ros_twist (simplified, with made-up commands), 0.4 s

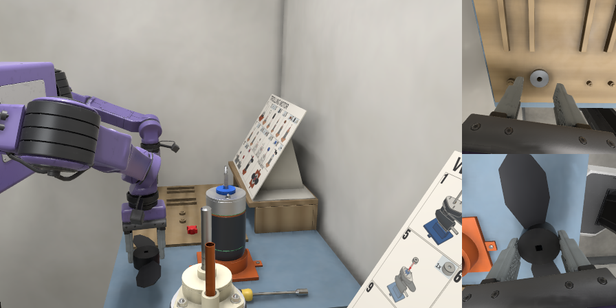R 377 -9 73, 0 0 -100, -96 -29 0, 59. L 269 529 55, 0 0 -100, 0 -100 0, 49. Base. Camera 598 -827 535, -3 97 -26, 100 3 0

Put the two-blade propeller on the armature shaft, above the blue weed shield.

right_twist: {linear: {x: 0.097, y: 0.047, z: 0.186}, angular: {x: 0.00, y: 0.00, z: -0.08}}
right_gripper: {position: 0.049}
left_twist: {linear: {x: 0.000, y: 0.000, z: 0.000}, angular: {x: 0.00, y: 0.00, z: 0.00}}
left_gripper: {position: 0.049}
cmd_vel: {linear: {x: 0.000, y: 0.000}, angular: {z: 0.000}}
